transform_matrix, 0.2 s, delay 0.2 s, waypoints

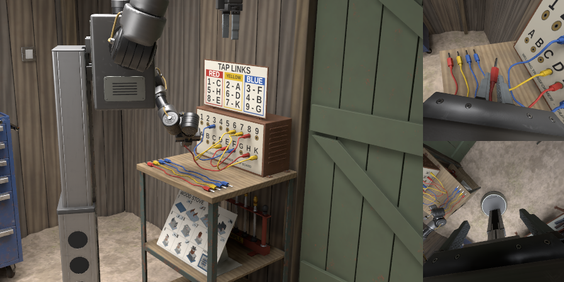R 377 -77 1444, 0 0 -100, 0 -100 0, 110. L 332 538 925, 2 77 -64, 100 -1 1, 15. Base. Camera 1 -1576 1510, 20 94 -26, 98 -21 2
right matrix: 1.000 0.000 0.000 0.377 0.000 -1.000 0.000 -0.077 0.000 0.000 -1.000 1.444; gripper: 0.110
left matrix: -0.003 1.000 0.016 0.332 0.642 -0.010 0.767 0.538 0.767 0.013 -0.642 0.925; gripper: 0.015
base: 0.000 0.000 0.000

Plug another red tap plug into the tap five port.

right matrix: 1.000 0.000 -0.001 0.379 0.000 -1.000 0.001 -0.078 -0.001 -0.001 -1.000 1.444
left matrix: 0.063 0.995 0.078 0.351 0.637 -0.100 0.764 0.531 0.768 0.001 -0.640 0.975; gripper: 0.000
